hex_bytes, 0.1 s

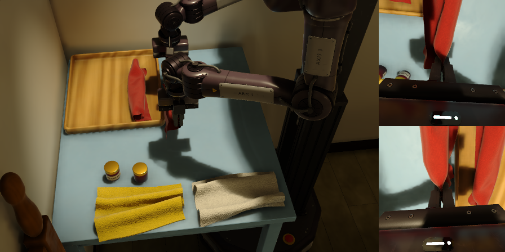R -60 937 1068, 0 100 0, -99 0 -12, 4. L -32 937 838, -1 100 0, 99 1 12, 4. Base. Camera 1039, 0 75 66, 100 0 0

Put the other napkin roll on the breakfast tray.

7937E47FF7F87E0801F4D86C81E7FF7F9826800F47800800800
